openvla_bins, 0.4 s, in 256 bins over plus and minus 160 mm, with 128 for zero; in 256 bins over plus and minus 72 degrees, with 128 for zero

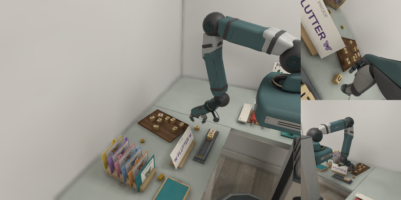R 277 121 1213, 18 63 75, -92 -16 35, 25, tips 15 19 124, 16 74 125, 6 43 74. Camera 847, -6 -84 -54

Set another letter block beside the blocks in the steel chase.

128 147 144 125 132 133 65 128 128 128 128 128 128 128 128 128
